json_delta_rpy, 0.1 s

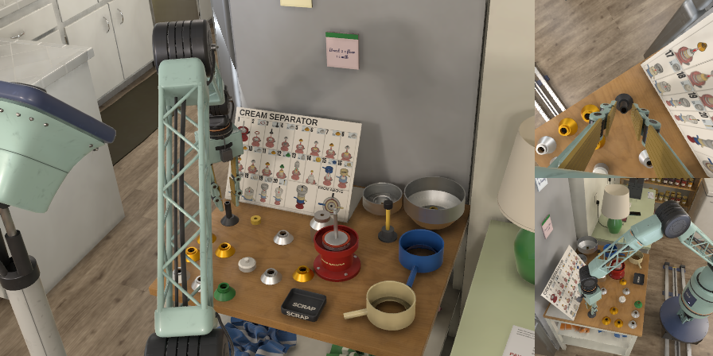R 903 -49 820, 0 0 -100, 38 -93 0, 37. Base. Camera -825 -172 1992, 84 0 -54, -6 -100 -8

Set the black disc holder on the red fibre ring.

{"arm": {"position": {"x": 0.0, "y": 0.0, "z": -1.7}}}
